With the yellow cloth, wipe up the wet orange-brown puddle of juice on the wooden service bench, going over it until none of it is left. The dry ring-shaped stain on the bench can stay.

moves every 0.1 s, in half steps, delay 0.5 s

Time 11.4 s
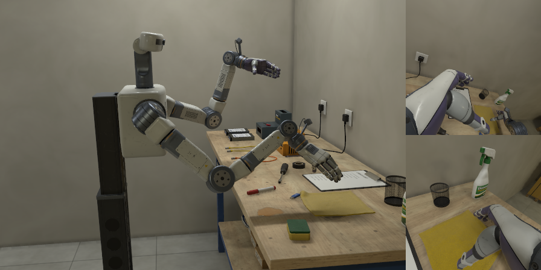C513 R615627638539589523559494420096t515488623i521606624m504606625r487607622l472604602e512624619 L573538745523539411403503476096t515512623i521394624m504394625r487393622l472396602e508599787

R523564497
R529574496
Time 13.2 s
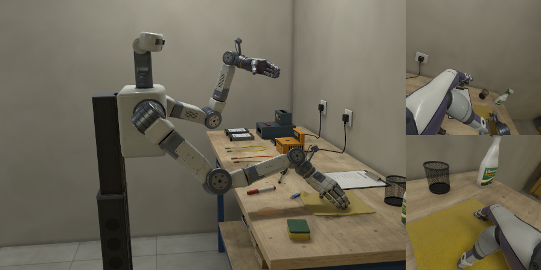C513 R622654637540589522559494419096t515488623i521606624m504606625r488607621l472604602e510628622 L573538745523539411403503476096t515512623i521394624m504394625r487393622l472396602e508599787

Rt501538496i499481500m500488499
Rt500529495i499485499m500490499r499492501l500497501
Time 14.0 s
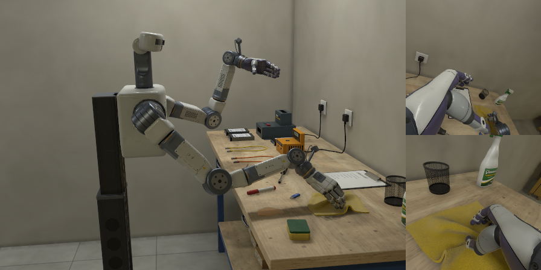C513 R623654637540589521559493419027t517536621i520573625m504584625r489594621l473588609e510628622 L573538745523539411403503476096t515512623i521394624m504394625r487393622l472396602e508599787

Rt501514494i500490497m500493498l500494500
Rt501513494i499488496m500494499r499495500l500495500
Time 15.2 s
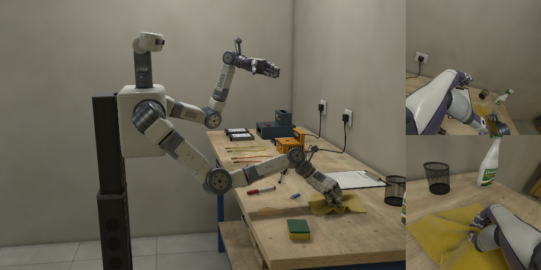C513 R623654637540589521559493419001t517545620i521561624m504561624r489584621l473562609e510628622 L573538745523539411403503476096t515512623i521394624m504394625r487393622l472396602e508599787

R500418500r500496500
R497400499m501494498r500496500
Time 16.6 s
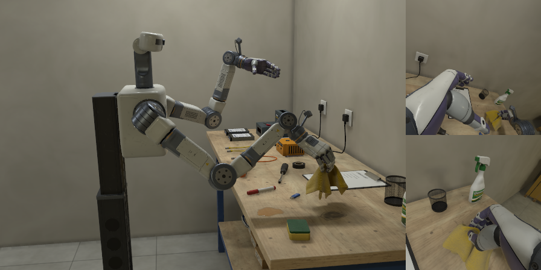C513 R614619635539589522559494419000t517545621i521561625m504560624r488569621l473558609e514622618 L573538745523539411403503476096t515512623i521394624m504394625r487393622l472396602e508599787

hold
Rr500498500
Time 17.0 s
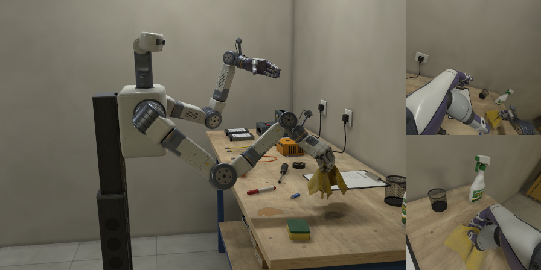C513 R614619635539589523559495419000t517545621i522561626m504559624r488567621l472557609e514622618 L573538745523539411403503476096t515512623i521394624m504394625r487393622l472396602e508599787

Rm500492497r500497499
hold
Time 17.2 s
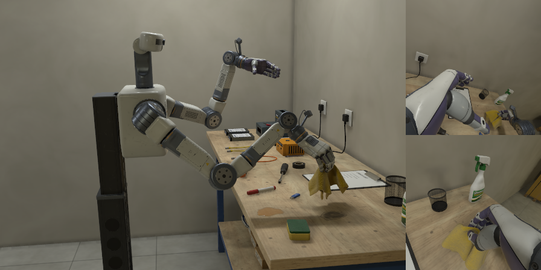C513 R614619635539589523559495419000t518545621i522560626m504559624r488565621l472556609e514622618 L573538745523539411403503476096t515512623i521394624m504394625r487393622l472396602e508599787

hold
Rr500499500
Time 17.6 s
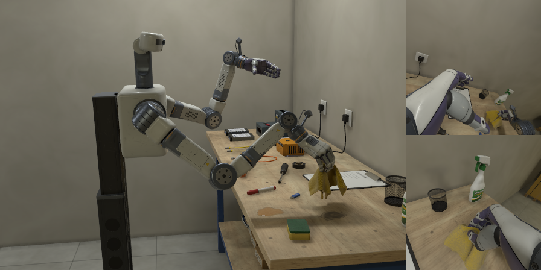C513 R614619635539589523559495419000t517545621i522561626m504559625r488563621l472556609e514622618 L573538745523539411403503476096t515512623i521394624m504394625r487393622l472396602e508599787

R495502498r500499500e498500490
R474502492498500501500
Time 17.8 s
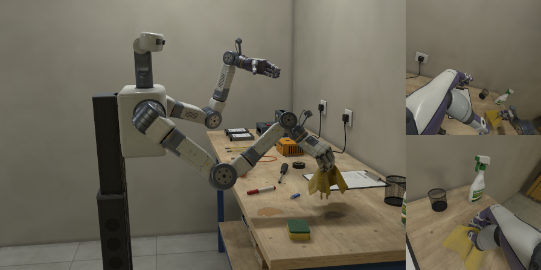C513 R614619635539589523559495419000t517545621i522560626m504559625r488561620l472556609e514622618 L573538745523539411403503476096t515512623i521394624m504394625r487393622l472396602e508599787

R448506481
R420508472
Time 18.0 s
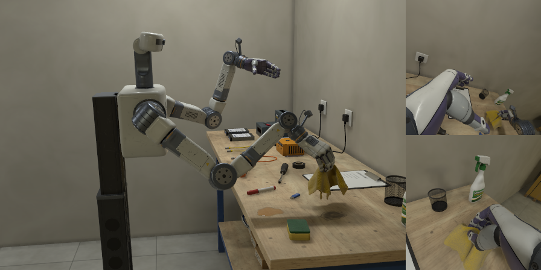C513 R614619635539589523559495419000t517545621i522560626m504559625r488560620l472556609e514622618 L573538745523539411403503476096t515512623i521394624m504394625r487393622l472396602e508599787

R400508466499500503500r500499500
R387508462
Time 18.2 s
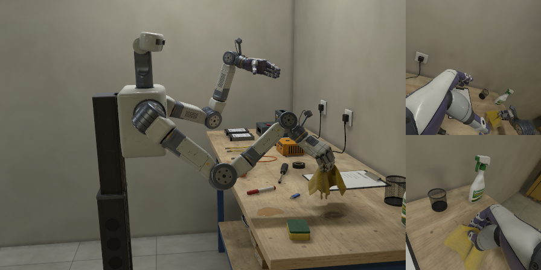C513 R614619635539589523559495419000t517545621i522561626m504559625r488560620l472556609e514622618 L573538745523539411403503476096t515512623i521394624m504394625r487393622l472396602e508599787

R385510461499498503500e427540445
R385512461497498503500
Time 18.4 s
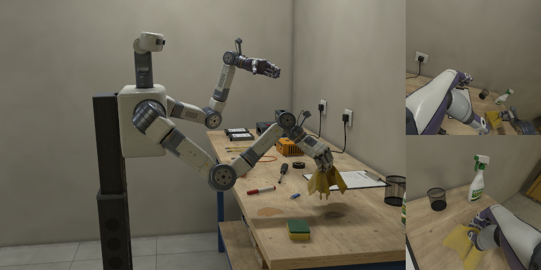C513 R611619634539590522559495419000t517545621i522561626m504559625r488560620l473555609e514622617 L573538745523539411403503476096t515512623i521394624m504394625r487393622l472396602e508598787

R386516460r500499500
R392532464
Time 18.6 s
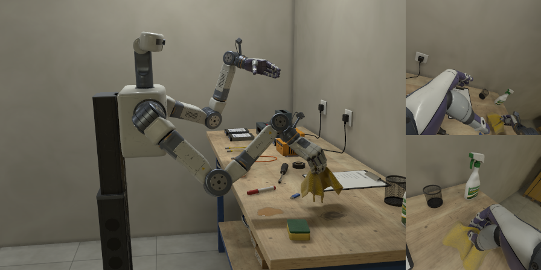C513 R603620632539590522558494419000t517545621i522561626m504559625r488559620l473555609e509626614 L573538745523539411403503476096t515512623i521394624m504394625r487393622l472396602e508599787

R405550468499500503500
R429572479r500499500
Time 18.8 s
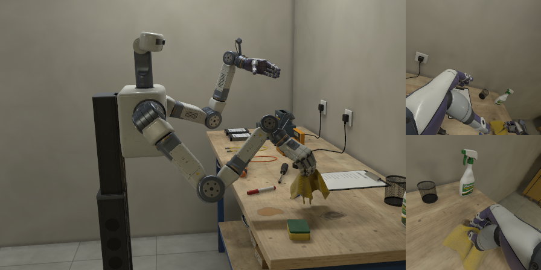C513 R592620628538590521558494419000t517545621i522561626m504559625r488559620l473555609e503631610 L573538745523539411403503476096t515512623i521394624m504394625r487393622l472396602e508599787

R454588485499500503500e405524478
R473600492e415520485
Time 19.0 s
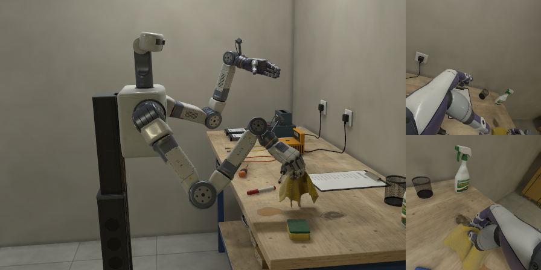C513 R581622624537590521559494420000t517545621i522561626m504559625r488559620l473555609e496634604 L573538745523539411403503476096t515512623i521394624m504394625r487393622l472396602e508599787

R478598494r500499500e421516489
R471584493
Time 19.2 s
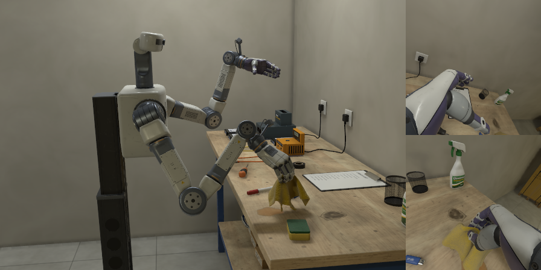C513 R571625621537590521559494420000t517545621i522561626m504559625r488558620l473555609e487638600 L573538745523539411403503476096t515512623i521394624m504394625r487393622l472396602e508599787

R457564491
R444540496r500499500
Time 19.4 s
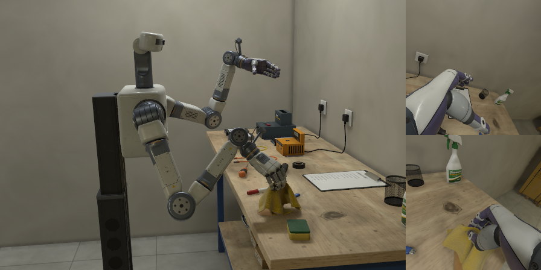C513 R565632619537591520559494420000t517545621i522561626m504559625r488557620l473555609e477641597 L573538745523539411403503476096t515512623i521394624m504394625r487393622l472396602e508599787

R440522507
R448514532
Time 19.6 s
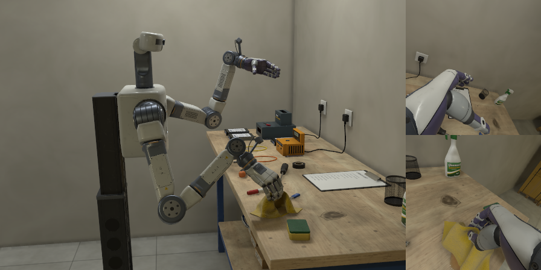C513 R562642618536591520559494420000t517545621i522561626m504559625r488557620l473555609e469643595 L573538745523539411403503476096t515512623i521394624m504394625r487393622l472396602e508598787

R468512551
R494512566e516516537
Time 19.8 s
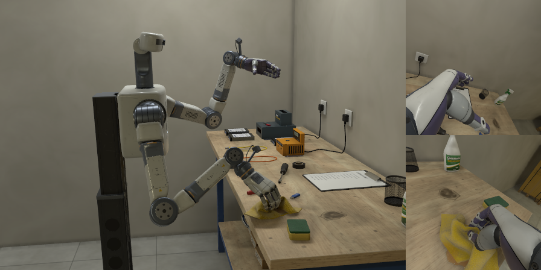C513 R558650617536591520559494420000t517545621i522561626m504559625r488556620l473555609e458645594 L573538745523539411403503476096t515512623i521394624m504394625r487393622l472396602e508599787

R521510567r500500501
R544510559
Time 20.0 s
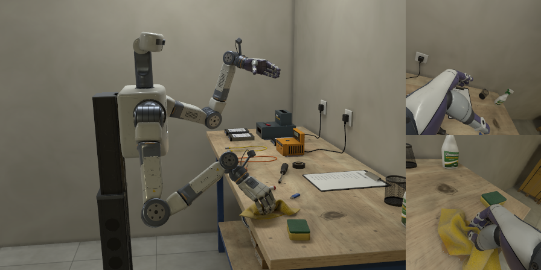C513 R554652617537591520559494420000t517545621i522561626m504559625r488556620l473555609e455645594 L573538745523539411403503476096t515512623i521394624m504394625r487393622l472396602e508599787

R559510544
R567510518
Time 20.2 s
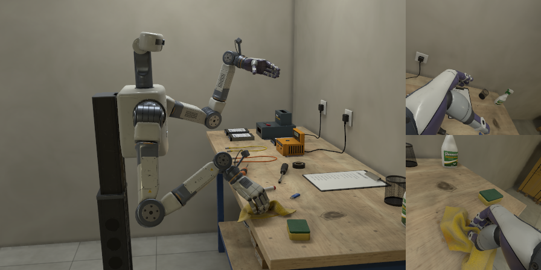C513 R549652621537591519559493420000t517545621i522561626m504559625r488556620l473555609e450646596 L573538745523539411403503476096t515512623i521394624m504394625r487393622l472396602e508599787

R570508495r499501501
R563504470
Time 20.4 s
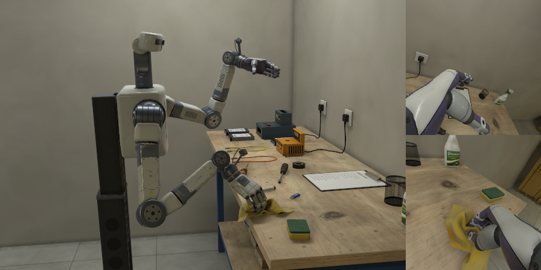C513 R549652625537591519559493420000t517545621i522561626m504559625r488556619l473555609e451647598 L573538745523539411403503476096t515512623i521394624m504394625r487393622l472396602e508599787

R552504453e529486476
R526504440r500501501
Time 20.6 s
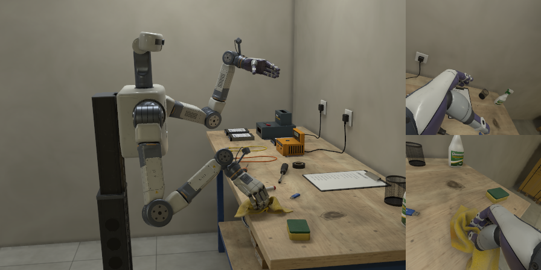C513 R553652630536591519559493420000t517545621i522561626m504558625r488554619l473555609e456648602 L573538745523539411403503476096t515512623i521394624m504394625r487393622l472396602e508599787

R499504437i498480492
R468502448
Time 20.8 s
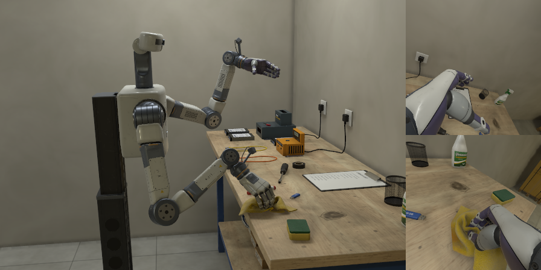C513 R561653631536591520559494420000t517545621i522561626m504558625r488554619l473555609e463648605 L573538745523539411403503476096t515512623i521394624m504394625r487393622l472396602e508599787

R445502465
R433502482t503521489
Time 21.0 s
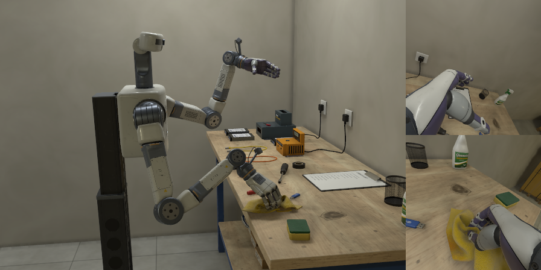C513 R565653629536591520559494420000t517545621i522561626m504558625r488553619l473555609e465648605 L573538745523539411403503476096t515512623i521394624m504394625r487393622l472396602e508599787

R430504494r500501501e434496479
R438504514
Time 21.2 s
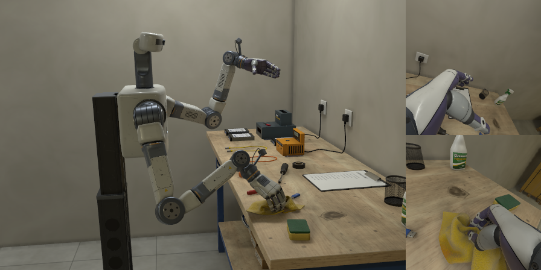C513 R567653623536591520559494420000t517545621i521561626m504558625r488552619l473555609e467646602 L573538745523539411403503476096t515512623i521394624m504394625r487393622l472396602e508599787

R453504536
R481504556
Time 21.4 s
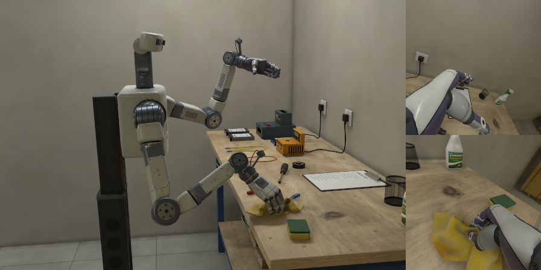C513 R562653618536591520559494420000t516545621i519561626m504558625r488553619l473555609e460646597 L573538745523539411403503476096t515512623i521394624m504394625r487393622l472396602e508599787

R510504563
R538504557
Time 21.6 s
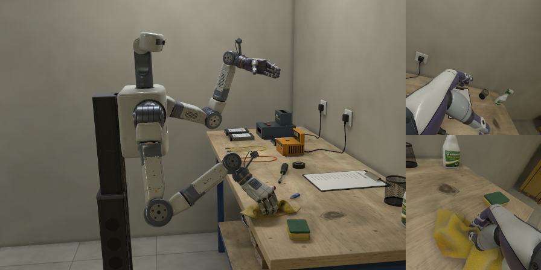C513 R557653617536591520559494420000t516545621i519561626m504558625r488553619l473555609e457646596 L573538745523539411403503476096t515512623i521394624m504394625r487393622l472396602e508599787

R555504541
R564504511e559498515
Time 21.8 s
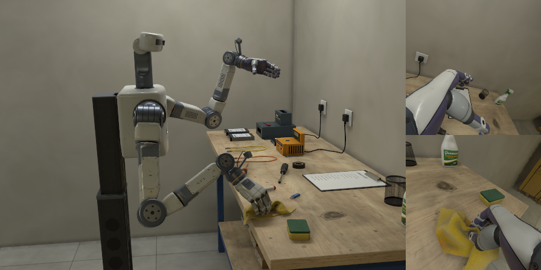C513 R551653619537591520559494420000t516545621i519561626m504558625r488553620l473555609e451645594 L573538745523539411403503476096t515512623i521394624m504394625r487393622l472396602e508599787

R560504482
R538502457
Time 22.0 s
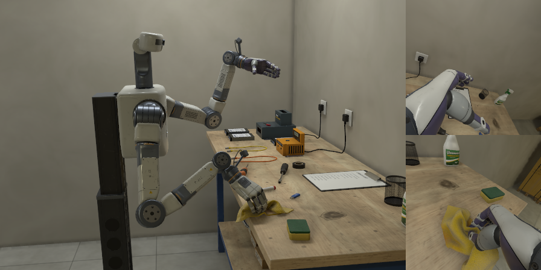C513 R550653624537591520559494420000t516545621i519561626m504558625r488553620l473555609e450646597 L573538745523539411403503476096t515512623i521394624m504394625r487393622l472396602e508599787

R508502448
R471502460
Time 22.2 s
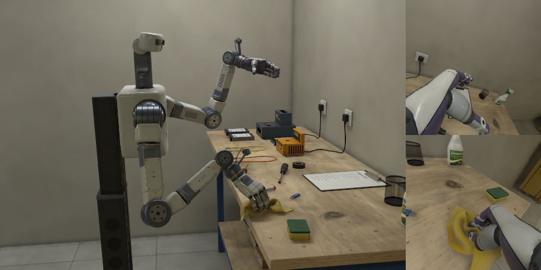C513 R553653629536591520559494420000t516545621i519561626m504558625r488553619l473555609e454648601 L573538745523539411403503476096t515512623i521394624m504394625r487393622l472396602e508599787

R452500486r499502501
R466492513
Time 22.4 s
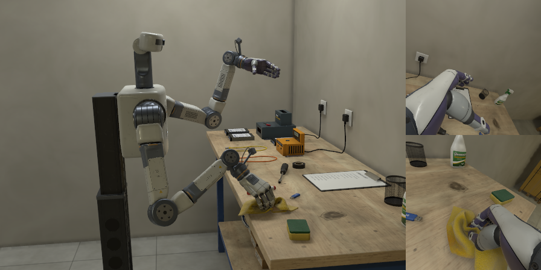C513 R559653629536591520559494420000t516545621i519561626m504558625r488552619l473555609e460648604 L573538745523539411403503476096t515512623i521394624m504394625r487393622l472396602e508599787

R497478528
R518444527e558498514
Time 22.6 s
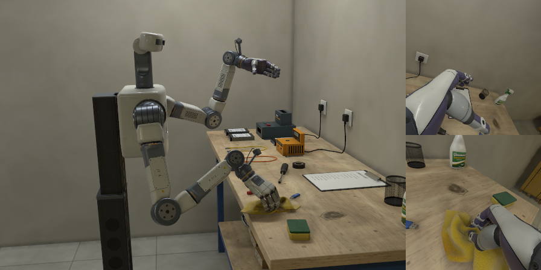C513 R562653624536591520559494420000t516545621i519561626m504558625r489551619l473555609e462647601 L573538745523539411403503476096t515512623i521394624m504394625r487393622l472396602e508599787

R527414517e581490510
R527394506e593480507
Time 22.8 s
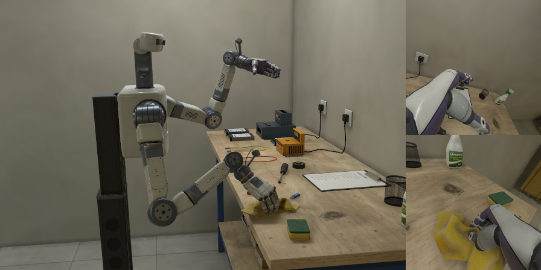C513 R559653622536591520559494420000t516545621i519561626m504558625r488552619l473555609e460647599 L573538745523539411403503476096t515512623i521394624m504394625r487393622l472396602e508599787

R530392504e600476515
R543398507e609468520
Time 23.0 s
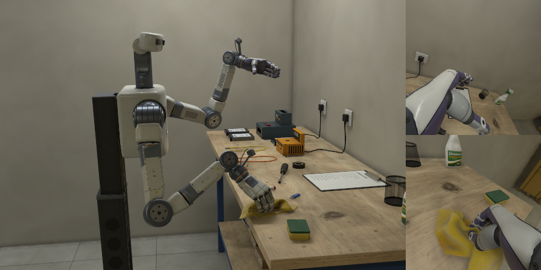C513 R556652623536591520559494420000t516545621i519561626m504558625r488553620l473555609e456647599 L573538745523539411403503476096t515512623i521394624m504394625r487393622l472396602e508599787

R564412511e610462526
R588438516502500499500e600460528
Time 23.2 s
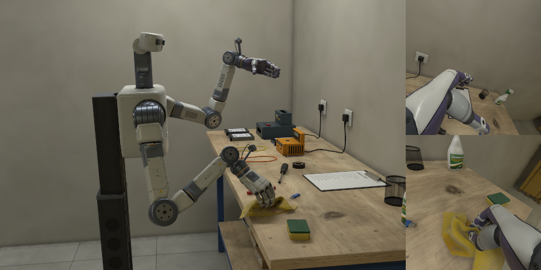C513 R558646626536591520559494420000t516545621i519561626m504558625r488553620l473555609e461647601 L573538745523539411403503476096t515512623i521394624m504394625r487393622l472396602e508599787

R607464519
R616486521503500497500
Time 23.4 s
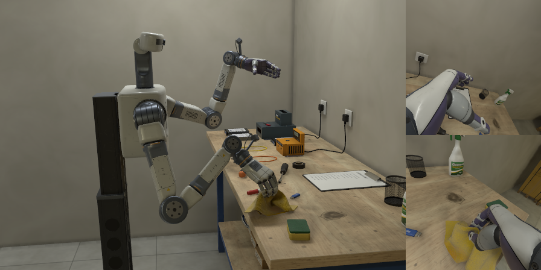C513 R561636626536591520559494420000t516545621i519561626m504558625r488553620l473555609e470646601 L573538745523539411403503476096t515512623i521394624m504394625r487393622l472396602e508598787

R621496521
R621504521
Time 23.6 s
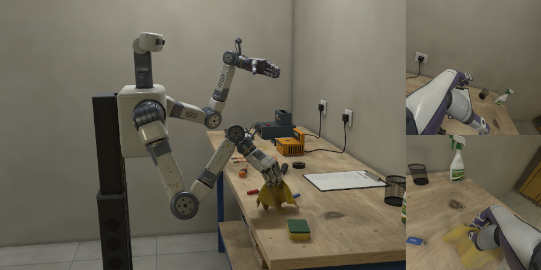C513 R565627627536591520559494420000t516545621i519561626m504558625r488553620l473555609e480643603 L573538745523539411403503476096t515512623i521394624m504394625r487393622l472396602e508599787

R621506521501500497500
R615506519502500495500e556454532
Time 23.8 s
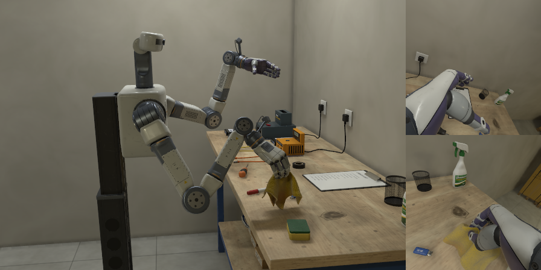C513 R574621628536591521559495420000t516545621i519561626m504558625r488553620l473555609e490639606 L573538745523539411403503476096t515512623i521394624m504394625r487393622l472396602e508598787

R607504519e552454529
R589504513e544458526
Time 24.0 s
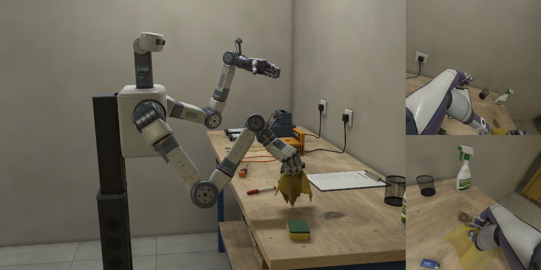C513 R588620631537590522559495420000t516545621i519561626m504558625r488553620l473555609e500634611 L573538745523539411403503476096t515512623i521394624m504394625r487393622l472396602e508599787

R564504511501502497500e532468523
R536504506
